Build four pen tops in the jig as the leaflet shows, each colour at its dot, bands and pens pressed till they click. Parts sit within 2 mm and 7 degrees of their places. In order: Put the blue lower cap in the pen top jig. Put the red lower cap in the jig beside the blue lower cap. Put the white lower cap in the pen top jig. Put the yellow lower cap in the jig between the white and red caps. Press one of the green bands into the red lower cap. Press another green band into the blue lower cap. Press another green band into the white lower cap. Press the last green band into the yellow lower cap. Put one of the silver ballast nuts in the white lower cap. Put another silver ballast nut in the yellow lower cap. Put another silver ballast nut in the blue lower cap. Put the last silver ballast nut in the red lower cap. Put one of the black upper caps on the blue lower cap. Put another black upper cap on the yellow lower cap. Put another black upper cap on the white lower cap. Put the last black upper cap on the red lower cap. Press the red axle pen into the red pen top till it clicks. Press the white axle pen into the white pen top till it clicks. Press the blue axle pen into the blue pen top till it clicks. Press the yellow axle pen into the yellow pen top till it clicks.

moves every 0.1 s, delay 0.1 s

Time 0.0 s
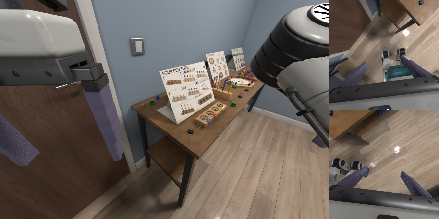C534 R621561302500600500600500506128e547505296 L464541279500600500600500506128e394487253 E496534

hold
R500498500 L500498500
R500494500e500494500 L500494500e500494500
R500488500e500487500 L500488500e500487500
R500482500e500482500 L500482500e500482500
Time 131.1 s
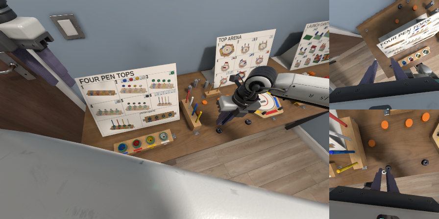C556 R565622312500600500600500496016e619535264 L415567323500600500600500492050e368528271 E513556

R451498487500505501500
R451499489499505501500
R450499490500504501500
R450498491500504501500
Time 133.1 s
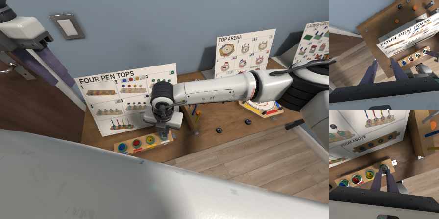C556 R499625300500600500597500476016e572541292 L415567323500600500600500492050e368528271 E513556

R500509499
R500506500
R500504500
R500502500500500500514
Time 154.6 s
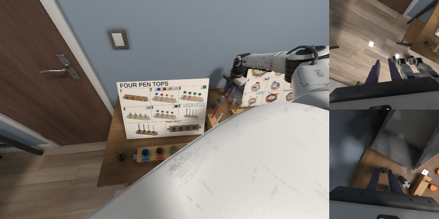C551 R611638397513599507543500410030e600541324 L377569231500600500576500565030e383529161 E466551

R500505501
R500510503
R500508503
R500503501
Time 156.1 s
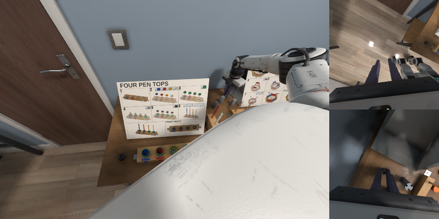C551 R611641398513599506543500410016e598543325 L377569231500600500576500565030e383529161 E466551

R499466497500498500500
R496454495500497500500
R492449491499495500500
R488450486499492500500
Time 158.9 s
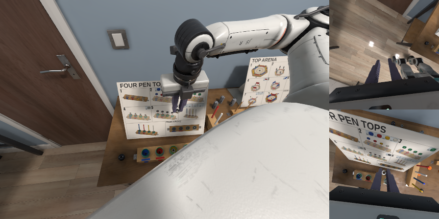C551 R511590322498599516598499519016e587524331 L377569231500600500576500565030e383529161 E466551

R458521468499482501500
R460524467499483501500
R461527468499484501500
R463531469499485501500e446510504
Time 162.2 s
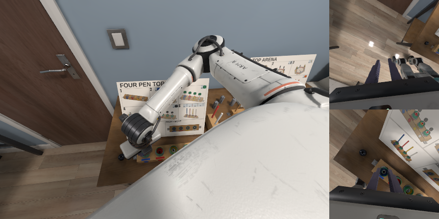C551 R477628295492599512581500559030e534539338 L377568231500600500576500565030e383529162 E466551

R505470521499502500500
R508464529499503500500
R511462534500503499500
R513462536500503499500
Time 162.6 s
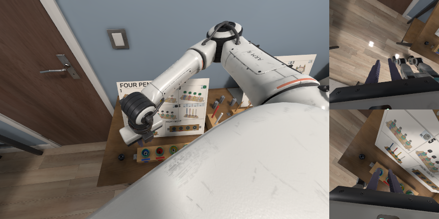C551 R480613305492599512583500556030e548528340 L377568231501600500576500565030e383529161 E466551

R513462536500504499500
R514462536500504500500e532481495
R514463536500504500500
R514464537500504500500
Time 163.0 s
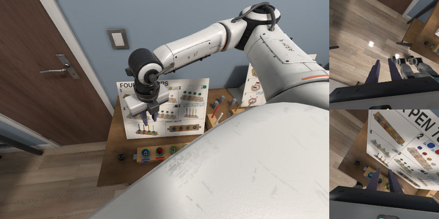C551 R485599319493599512585500552030e560522339 L377568231501600500576499565030e383529161 E466551

R514464538500504499500
R514465538500504499500
R514466539501504499500
R515469541501504499500
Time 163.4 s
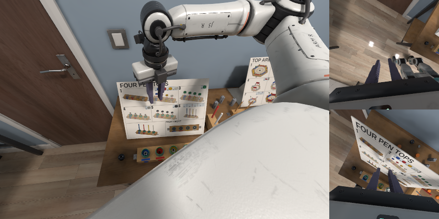C551 R491583336493599511588501547030e571518336 L377569231501600500576500565030e383529161 E466551

R516474544500504500500
R516484546500504500500e509498497
R517497547501504500500e506500498
R516512545501504500500
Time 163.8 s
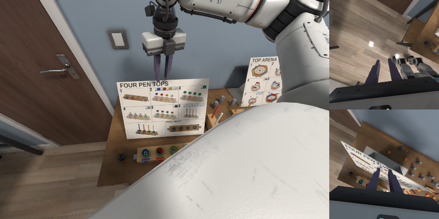C551 R498572355494599511591501542030e576517334 L377569231500600500576500565030e383529162 E466551

R516525542500503500500
R516535538500503500500
R515540533501503500500
R515543530501503500500
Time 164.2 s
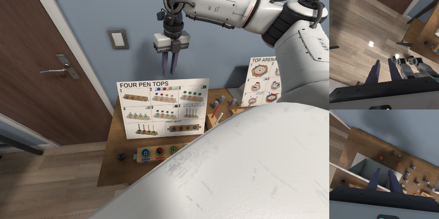C551 R506581373494599510593501537030e577522335 L377568231500600500576500565030e383529161 E466551

R515544529501503500500
R515544528501503500500
R515545528501503499500
R514546526501503500500e492513504
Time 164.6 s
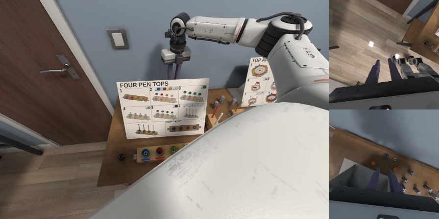C551 R512600386495599511594501533030e578529336 L377568231500600500576500565030e383529161 E466551

R513546525501503500500
R514547522501503500500
R514548520502503500500
R512543516503503501500
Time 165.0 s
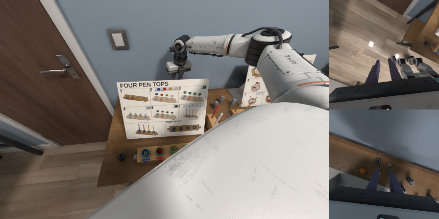C551 R519620397496599511596500529030e573536337 L377569231500600500576500565030e383529161 E466551

R509537512
R505526507502501500500
R502515503
R501507501501501500500
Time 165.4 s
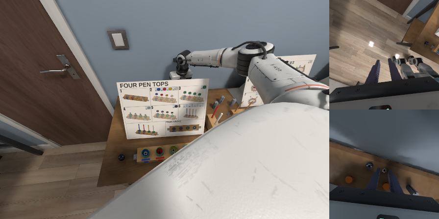C551 R523636402496599514597500526030e570544338 L377569231500600500576500565030e383529161 E466551

R500503501
hold
hold
hold
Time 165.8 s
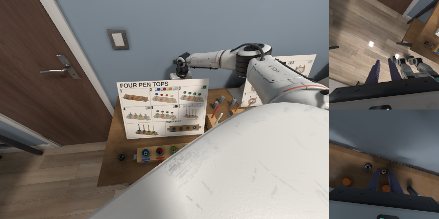C551 R524638403496599515597500525030e570545338 L377569231500600500576500565030e383529161 E466551

R500504501
R500507502
R499507501
R500504501
R500502501
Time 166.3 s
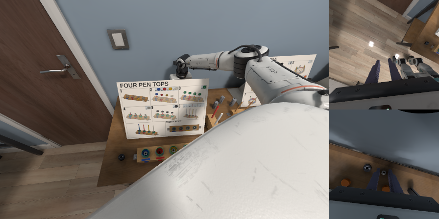C551 R523640403496599515597500525030e569546338 L377569231500600500576500565030e383529161 E466551

R500501500
R500501500
hold
R500500500500500500470
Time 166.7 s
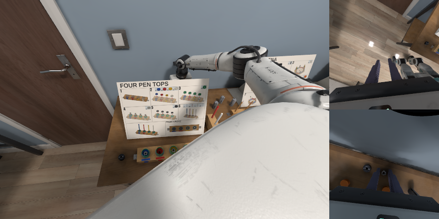C551 R524641403496599515597500525030e568547338 L377569231500600500576500565030e383529161 E466551

hold
hold
hold
hold
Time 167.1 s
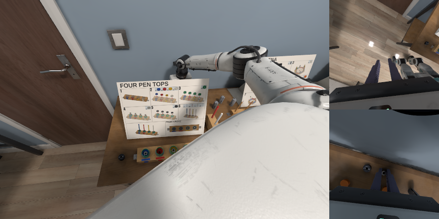C551 R523641403496599515597500525016e568547338 L377569231500600500576500565030e383529161 E466551

hold
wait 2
R500492500
R499482498500499500500
R496469493499496500500
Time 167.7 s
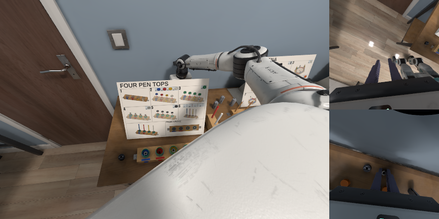C551 R523640403496599515597500525016e569546338 L377569231500600500576500565030e383529161 E466551

R493459487498493500500
R491454482498490500500
R490454479498489500500
R490454477498488500500
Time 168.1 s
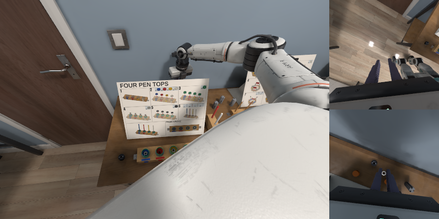C551 R521623398495599513594500535016e575539337 L377569231501600500576500565030e383529161 E466551

R489455475498488499500e509479496
R488455474498488499500
R488455473498488500500
R489456473499488500500
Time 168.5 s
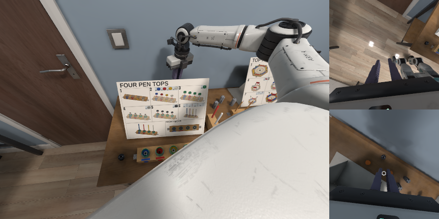C551 R516603388493599511586500551016e580530335 L377568231501600500576500565030e383529162 E466551

R489457472499487500500
R488458470498487500500
R487459469498487499500
R487462466499486499500
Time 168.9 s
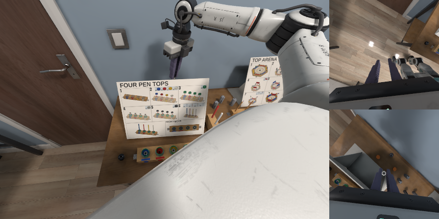C551 R511584376491599508575501566016e582524333 L377568231500600500576500565030e383529162 E466551

R486467463499485500500
R487480460498485500500
R488494458498485500500e500494499
R488510458498485500500e500499500
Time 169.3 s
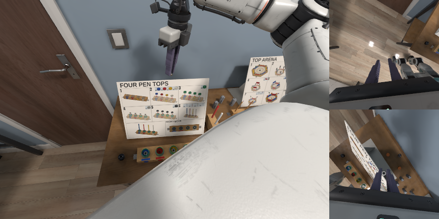C551 R505570357490599505556502583016e582519333 L377568231500600500576500565030e383529162 E466551

R488522457498486500500e500504501
R488531459499486501500
R488534462499486501500
R489537463498487500500
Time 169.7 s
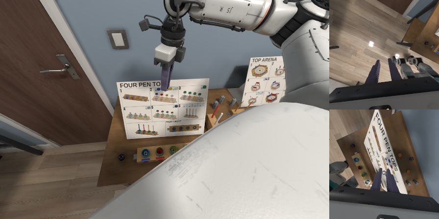C551 R500579341490599502540502592016e582521333 L377569231501600500576500565030e383529162 E466551

R489538465499487500500
R489538465499487501500
R490538465499488501500e486510506
R491539465499488500500
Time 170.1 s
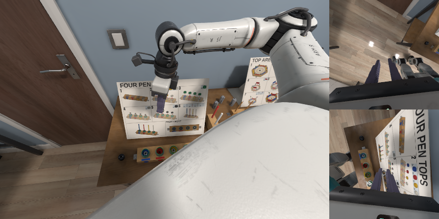C551 R495595326489599499520503598016e577526336 L377569231500600500576500565030e383529162 E466551

R491538466499488500500
R492538465500488501500
R494536465501488502500
R498530468501490502500
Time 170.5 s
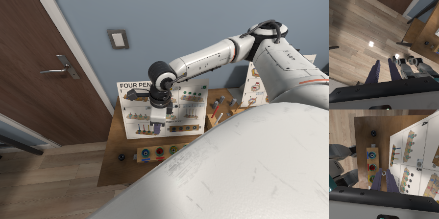C551 R491613310490599496502504600016e568533339 L377569231500600500576500565030e383529161 E466551

R501523473501492502500
R505514479502495503500
R507507485502498503500e501504500
R505505492501500502500e502502500
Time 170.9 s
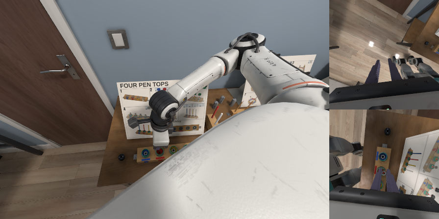C551 R492623298487599497490501599016e562539340 L377569231500600500576500565030e383529161 E466551

R502507497e500504500
R501506500e500502500
R500503501
hold
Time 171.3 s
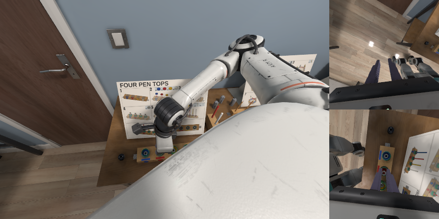C551 R493625296485599498490500599016e562540340 L377568231500600500576500565030e383529162 E466551

hold
R500500500
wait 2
R500505500
R500510500
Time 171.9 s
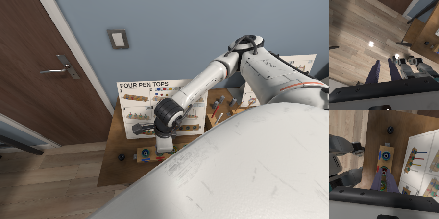C551 R493626296485599498490500599016e562541340 L377569231500600500576500565030e383529162 E466551

R500509500
R500506500
R500504500
R500502500500500500514
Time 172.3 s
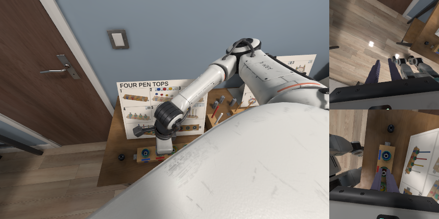C551 R493629296485599498490500599016e561542340 L377569231500600500576500565030e383529161 E466551

hold
hold
hold
hold
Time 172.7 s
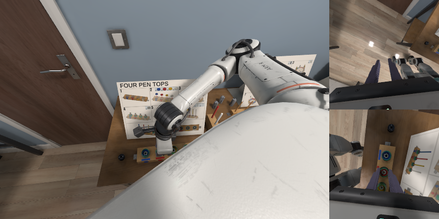C551 R493630296485599498490500599030e561542340 L377569231500600500576500565030e383529161 E466551

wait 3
R500492500500500500514
R500481501
R500467505500502500500
R500456510500504500500
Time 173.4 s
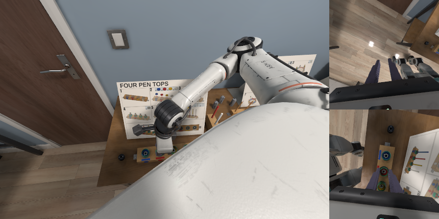C551 R493626296485599498490500599040e562540340 L377569231500600500576500565030e383529161 E466551

R500452517500507500500
R500453524500511500500
R500456531500514500500
R500460536500516500500
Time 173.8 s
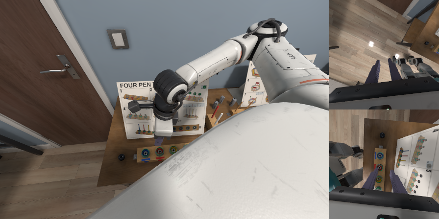C551 R493606303485599500501500600044e569530338 L377569231500600500576500565030e383529162 E466551

R500463540500517499500e514482494
R501465542500517499500
R501467544500517500500
R502469545500517500500
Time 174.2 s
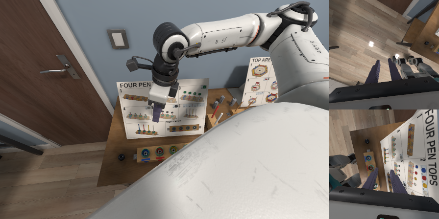C551 R493589320485599504525500597044e576522335 L377569231501600500576500565030e383529162 E466551

R503470546501517500500
R504471546501517500500
R507474547501518499500
R510479548501518499500
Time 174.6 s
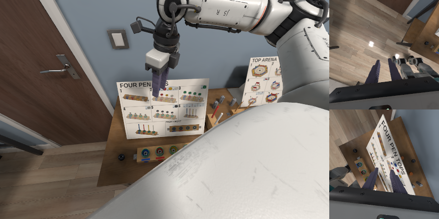C551 R495574343487599507552501585044e578519334 L377569231500600500576500565030e383529162 E466551

R512489550501517500500e500496499
R513501551501517500500e500499500
R513513551501518500500
R511522550501518500500
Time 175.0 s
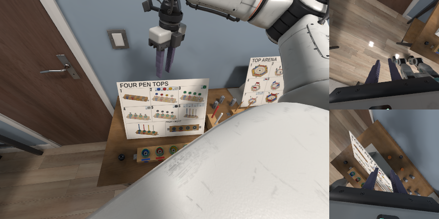C551 R499570362489599510570501571044e577518334 L377569231500600500576500565030e383529162 E466551

R509528547501517500500
R508533543501517500500
R507538539501517500500
R506542535501517500500
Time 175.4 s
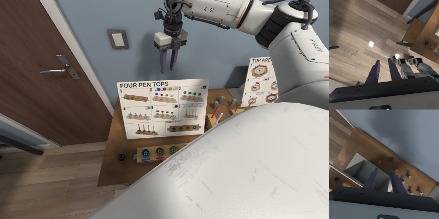C551 R504581382492599512587501550044e574523336 L377569231500600500576500565030e383529161 E466551

R504546530501517500500
R504550526501517500500
R503552520501516500500
R502553515501515500500
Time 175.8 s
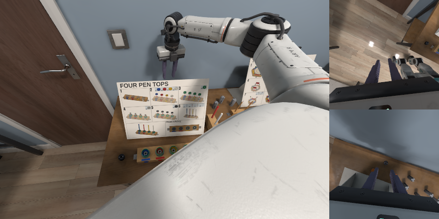C551 R507601396496599513597500526044e567530339 L377569231500600500576500565030e383529161 E466551

R501554511502513500500e485520503
R500554508501510500500e486520500
R500549504501506500500
R500541502
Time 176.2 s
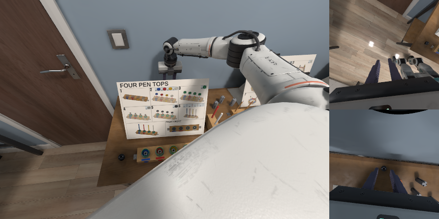C551 R508626402499599514600500505044e558541340 L377569231500600500576500565030e383529161 E466551

R500528500
R499516499
R499507500
R500503500
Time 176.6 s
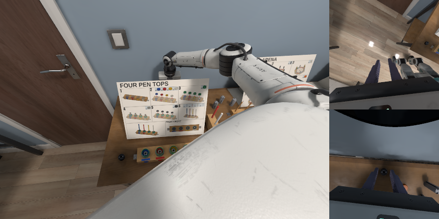C551 R507636402500599515600500504044e557545340 L377569231500600500576500565030e383529161 E466551

R500502500
hold
R500500500
hold
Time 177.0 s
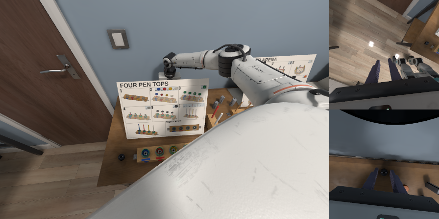C551 R507638402500599515600500504044e556546340 L377569231500600500576500565030e383529162 E466551

R500500500
R501504500
R501509500
R501508500
R500505500
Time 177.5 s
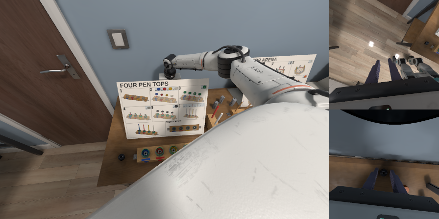C551 R508640402500599515600500504044e556547339 L377569231500600500576500565030e383529161 E466551

hold
hold
R500500500500500500460
R500500500500500500460
R500500500500500500460
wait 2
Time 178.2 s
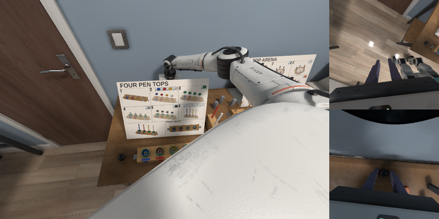C551 R508641402500599515600500504044e556548339 L377569231500600500576500565030e383529162 E466551

R500500500500500500490
R500500500500500500490
R500500500500500500490
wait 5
R500491500
R500481500
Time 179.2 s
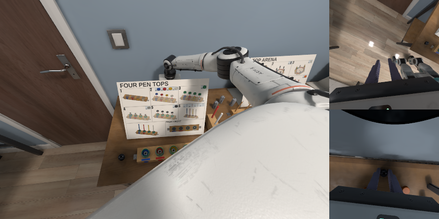C551 R508640402500599515600500504029e556548339 L377569231500600500576500565030e383529161 E466551

R499467499
R500456497499498500500
R499448496499496500500
R498447494499494500500
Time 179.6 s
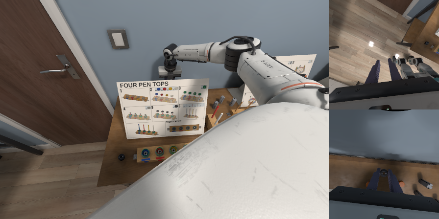C551 R508624401499599515600500506029e560541340 L377569231501600500576500565030e383529162 E466551

R497448491500492500500
R497449487500490500500
R496449484499489499500e510476496
R494451481499488499500
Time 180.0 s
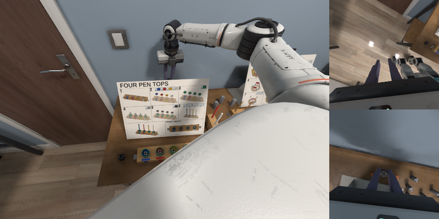C551 R506601396497599516598500519029e566531339 L377569231501600500576500565030e383529162 E466551

R492454475499488500500
R492457470499488500500
R492461465499488499500
R489466461499488500500
